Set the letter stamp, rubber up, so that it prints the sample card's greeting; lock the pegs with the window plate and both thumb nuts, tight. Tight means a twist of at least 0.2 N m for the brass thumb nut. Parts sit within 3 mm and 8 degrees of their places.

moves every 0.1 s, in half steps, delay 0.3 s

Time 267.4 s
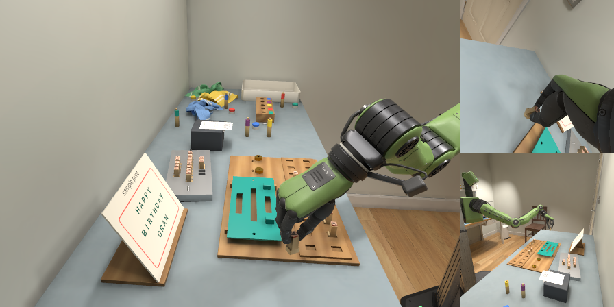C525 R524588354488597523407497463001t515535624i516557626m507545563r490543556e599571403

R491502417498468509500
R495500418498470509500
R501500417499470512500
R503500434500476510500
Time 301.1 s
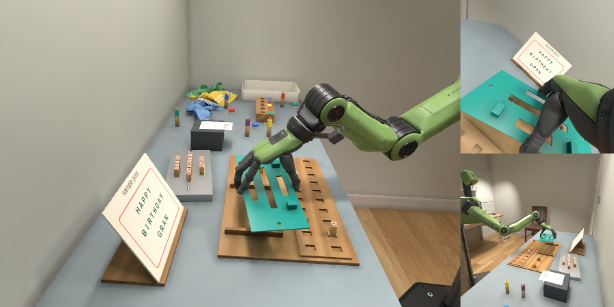C525 R521595404497600504401497488096t515481619i521608623m504609624r487609620e605578439

R533496427497480500500
R535498426497478500500
R536498424498478499500
R536498424497480498500
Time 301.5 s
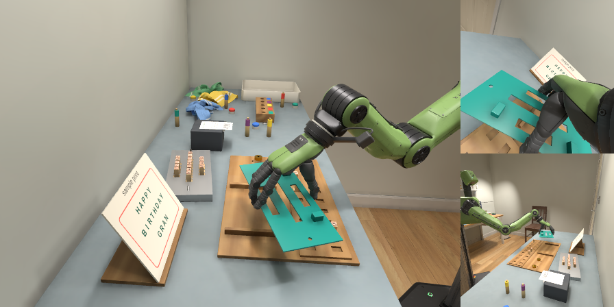C525 R528593389497600502404498473096t515481619i521608623m504609624r487609620e608579431

R535498426497480498500
R536500427498480499500
R536498427497478500500t499503501m500497501r501498501
R536498427497478500500
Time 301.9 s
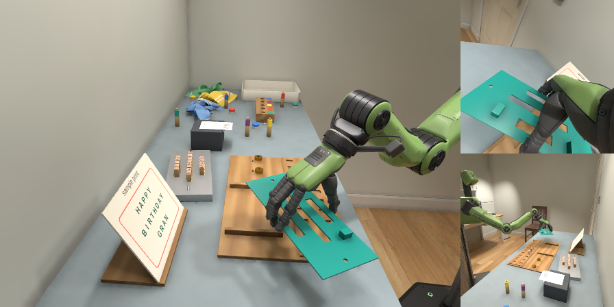C525 R536593373497600500409498459096t515481619i521608623m504609624r487609620e611579422

R535498426498478499500
R536500427498480499500
R535500428498480499500
R527500445500484500500
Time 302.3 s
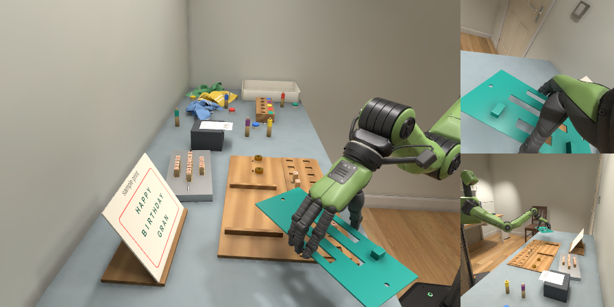C525 R543593358497600499416497445096t515481619i521608623m504608625r488608621e615577413

R515498471
hold
hold
hold
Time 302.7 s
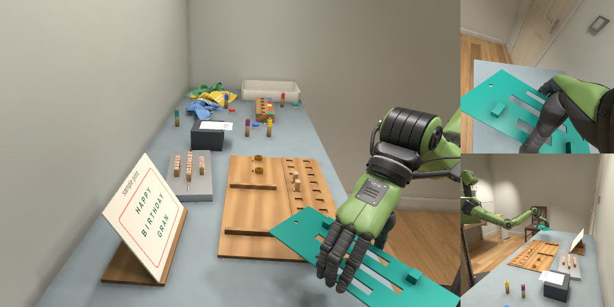C525 R550593344498600498425498434096t515480619i521608623m504608625r488608621e618573406

B499500497
B495500488
B489500474
R501496506 B483501460
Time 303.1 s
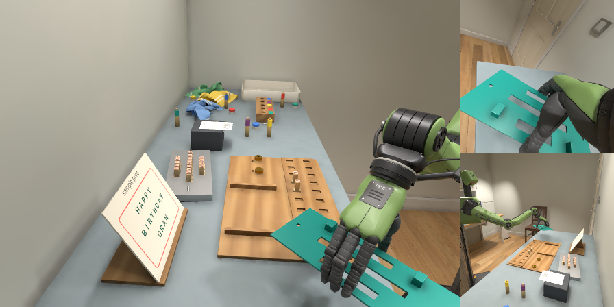C525 R550593343498600498425497434096t515480619i521608623m504608625r488608621e619573405

B478501448
R501496506 B474501440
Rt500504501i500499500r499498501 B470502433
B468502426
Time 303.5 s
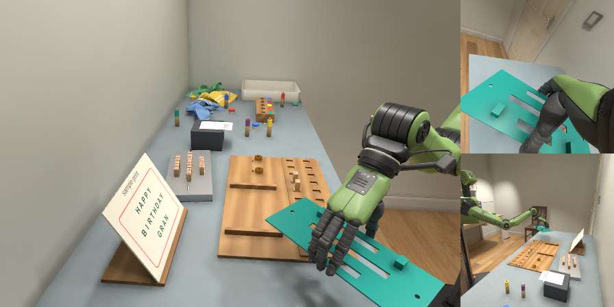C525 R547593357498600498421498439096t515480619i521608623m504608625r488608621e620573414

B467502423
R502498501 B467502424
B468502425
B470502430
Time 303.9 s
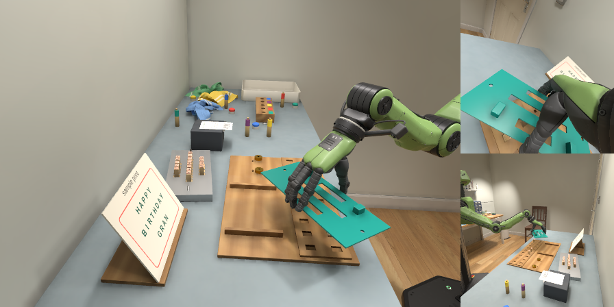C525 R547593398498600499410498456096t515481619i521608623m504608625r487608621e629573440

B474502438
R498500499 B478501449
Rt498504501r501497501 B483501461
R498500496 B488501473
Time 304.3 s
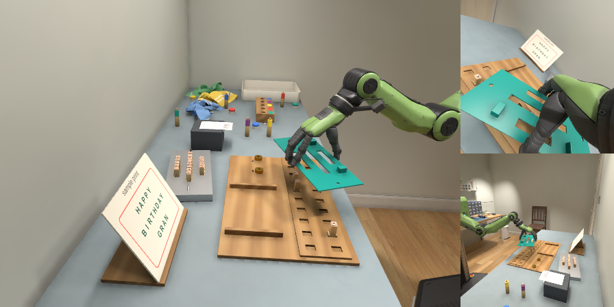C525 R556593443498600499403497476096t515481619i521608623m504608625r487608621e645573465

B494500486
R497500498 B502500496
B512500499
B522500498
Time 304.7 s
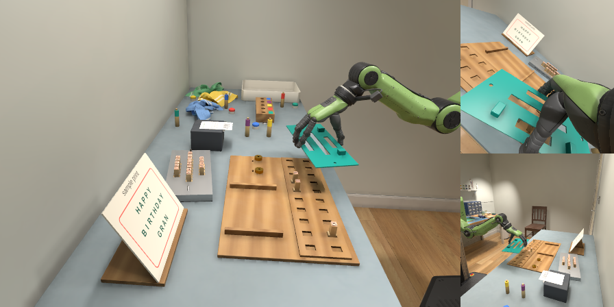C525 R565593466497600499401497489096t515480619i521608623m504608625r487608622e656573477

B533500496
B542500495
B551500494
R498502499 B558500494
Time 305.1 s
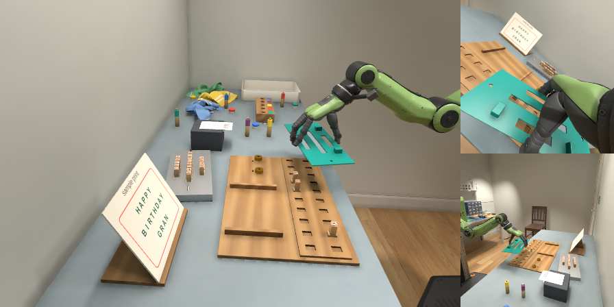C525 R561592466497600499401497489096t515480619i521608623m504608625r488608622e652573478

B564500494
B567500494
B569500494
B570499494
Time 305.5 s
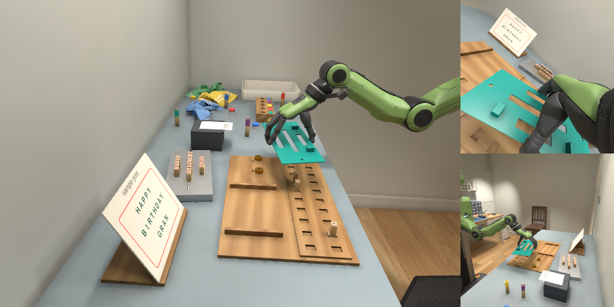C525 R540592468497600499401497490096t515480619i521608623m504608625r488608622e632573478

B568499494
B565500496
B561500498
B555500496
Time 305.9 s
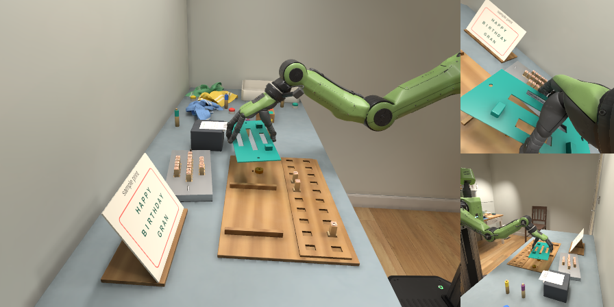C525 R512593471498600499400497492096t515480619i521608623m504608625r488608622e604573479

B548500496
B539500497
B529500498
B518500498
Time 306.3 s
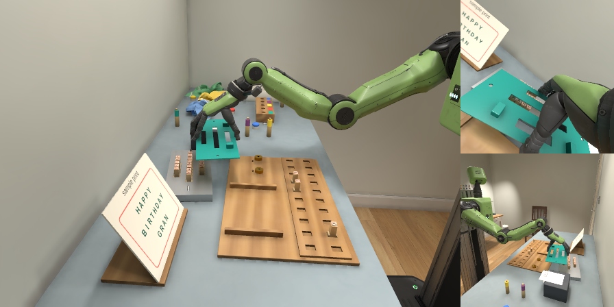C525 R486593473498600499400498493096t515480619i521608623m504608625r488608622e579573481

hold
hold
hold
hold
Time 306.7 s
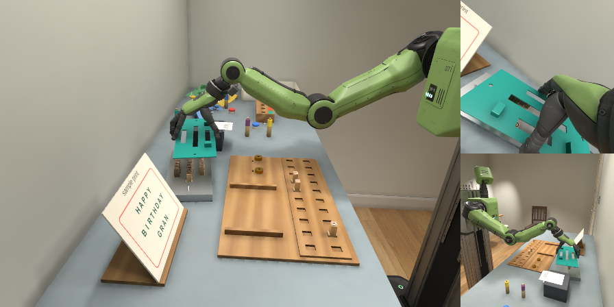C525 R473593475498600499400498494096t515480619i521608623m504608625r488608622e566573482

hold
Rm501498500r499498500
hold
hold
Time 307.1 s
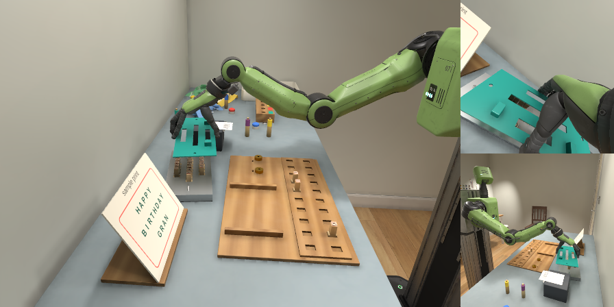C525 R473593475497600499400497494096t515480619i521608623m504608625r488608622e566573482

hold
hold
hold
hold
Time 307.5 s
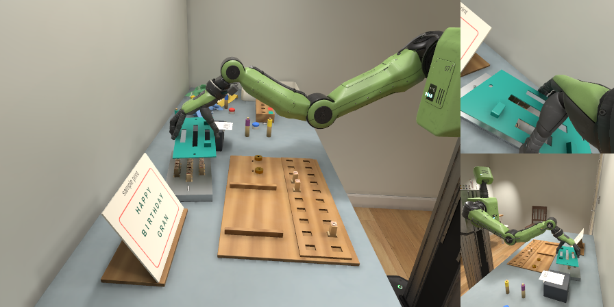C525 R473593475497600499400497494096t515480619i521608623m505608625r487608621e566573482

hold
R492512474496500502500
R486524449490500503500
R487534442490500503500
R488534453492500504500m499498500r501499500
R493538470495500504500
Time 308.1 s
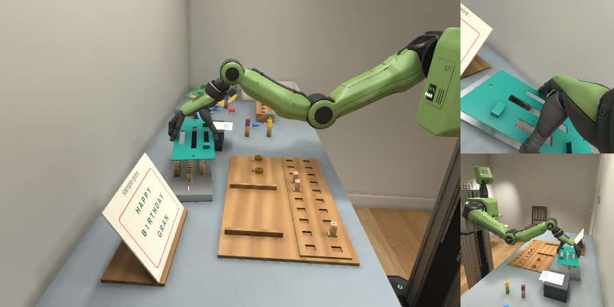C525 R472595471497600497400497494096t515480619i521608623m505608625r487608621e566573481

R495536486
R498534493499500502500
R500526497
R501514498
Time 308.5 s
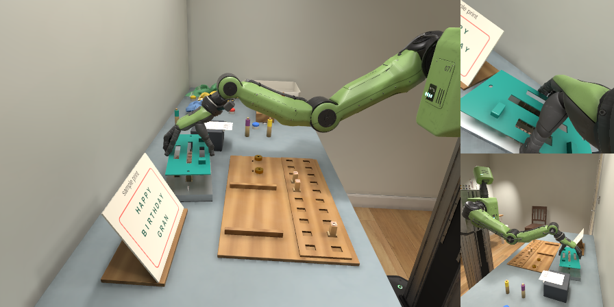C525 R470602463495600492400494494096t514481619i521608623m504608624r487608621e567574476

hold
hold
hold
hold
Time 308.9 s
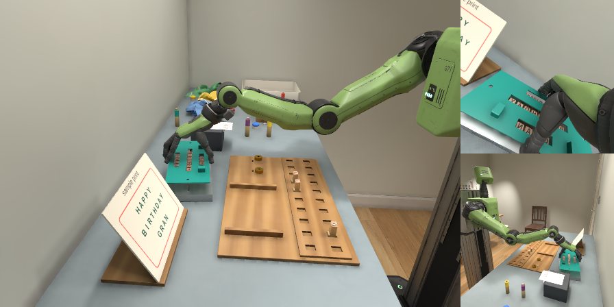C525 R470607462494599491400494494096t514481619i521608623m504608624r487608621e568576476

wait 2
R500502500
R500504500
R502508501
R502508501
R500508500
R500508500
hold
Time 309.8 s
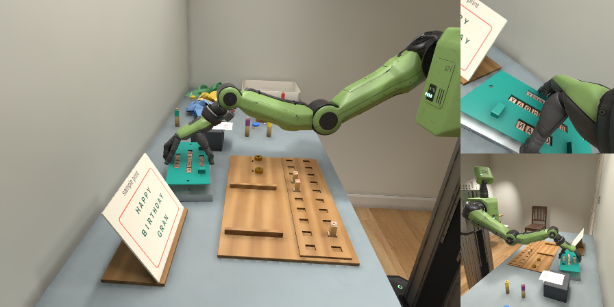C525 R470608462494599492400494494096t514481619i521608623m504608624r487608621e568576476

hold
Rt500504501m501498500
hold
hold
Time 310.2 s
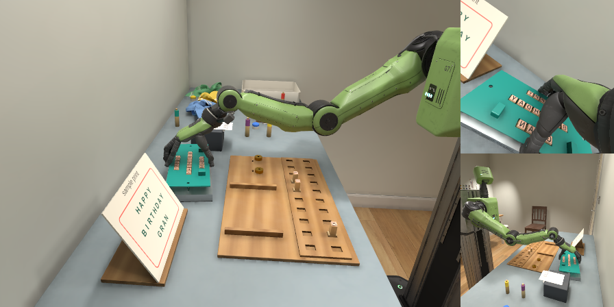C525 R470610462494599492400494494096t514481619i521608623m504608624r487608621e568577476

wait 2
R500502500
R500506500
R500508500
R500508500
R500506500
R500506500
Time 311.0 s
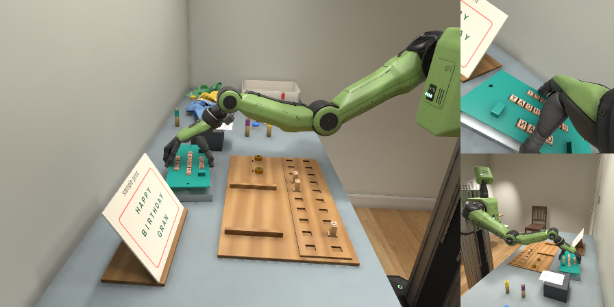C525 R470610462494599492400494494096t515481619i521608623m505608624r488608621e568577476

R500506500
R502508501
hold
hold
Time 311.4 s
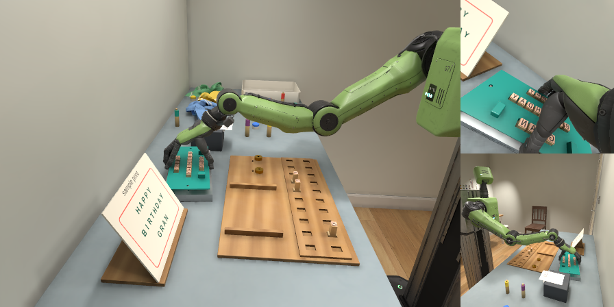C525 R470612462494599492400494494096t515481619i521608623m505608624r488608621e568577476

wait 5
Rt500502500m500499500r500499500
Rt501500500i500501500m500499500r500500501
R500500500t500499499i500502499m500502499r500502499
Rt501497499i500503498m500503498r500503498
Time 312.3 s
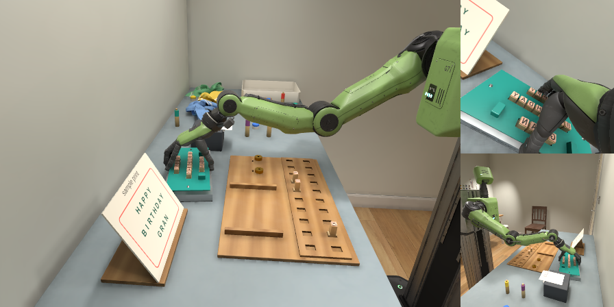C525 R470613462494599492400494494096t515481619i521608623m505608624r488608621e569577476

Rt504496498i500504498m500504498r500504497
Rt501493496i500511493m500510494r500508494
Rt500490493i500513490m500512491r500512492
Rt496495496i500510492m500510493r500511493
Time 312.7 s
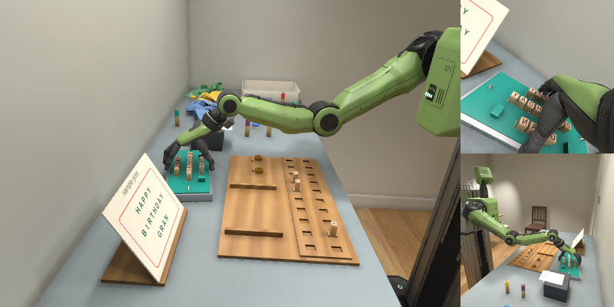C525 R470613462494599492400494494096t516478618i521610622m505611623r487611619e569577476

Rt498498498i500505496
Ri500501499
Rr500501499
hold
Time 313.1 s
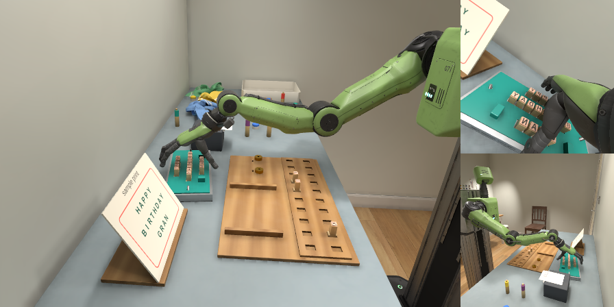C525 R470613462494599492400494494096t516469612i521624612m504623614r487623611e569577476

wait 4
R500480500
R500458500
R502438501498502499500
R508426503
R519414512500504497500
